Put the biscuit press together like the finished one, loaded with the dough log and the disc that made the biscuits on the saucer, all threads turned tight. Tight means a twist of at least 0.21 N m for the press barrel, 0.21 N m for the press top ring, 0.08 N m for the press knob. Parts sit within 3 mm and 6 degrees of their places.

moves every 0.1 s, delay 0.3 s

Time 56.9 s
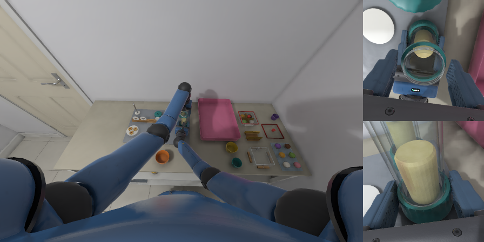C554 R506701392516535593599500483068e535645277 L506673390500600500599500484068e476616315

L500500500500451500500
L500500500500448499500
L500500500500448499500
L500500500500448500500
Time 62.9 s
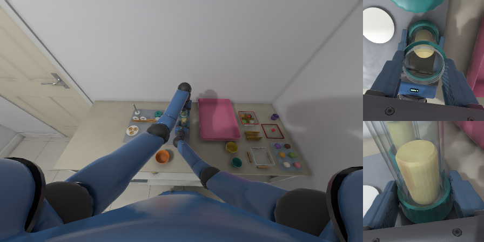C554 R506701392517535592598498483068e534645277 L506673390500600500599500483052e476616315

L500499500
L500494500
L500488500500499500500
L497484500501494500500
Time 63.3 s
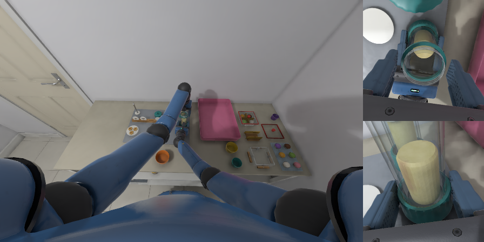C554 R506701392515535593599499484068e535645277 L506673390501600500598499482068e476616316

L492484502502486499478
L485491504502473498500
L478497505503461496500
L474501506504453494500
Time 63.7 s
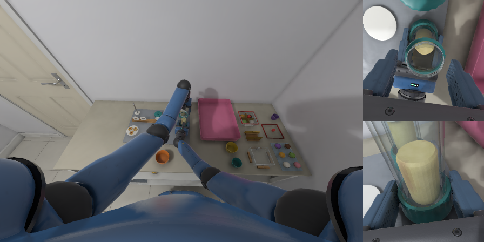C554 R506701392515535593599499484068e535645277 L503667390502600502600498498068e474617315

L471502507504449493500
L470502507503447492500
L471502507502447490500
L471502507502447488500
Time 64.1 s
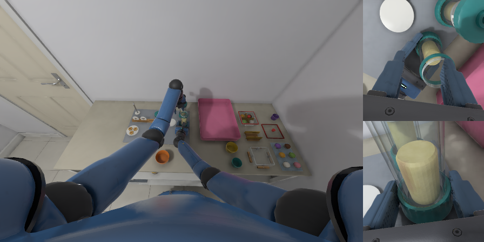C554 R506701392515535593599499484068e535645277 L491667393506599511574488566046e467624312

L470502507501447488500
L470502507500447486500
L471502507500448485500
L471502507499448484500
